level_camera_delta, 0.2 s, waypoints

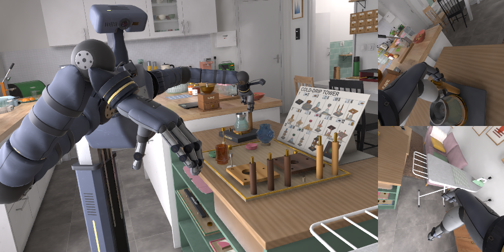R -60 197 524, 0 100 0, 97 0 -25, 96, tips 15 -12 123, 21 106 124, 4 106 125, -13 107 122, -28 104 102. L 311 355 1680, -1 100 3, -37 3 -93, 16, tips 15 -32 124, 24 -63 125, 6 -63 125, -10 -43 56, -22 -41 51. Base. Camera 496, -2 24 97, 100 9 0

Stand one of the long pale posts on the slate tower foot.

R500500500 L500499500500500500505t500503500i500497500m500497500r500500500l500500500 B500500500
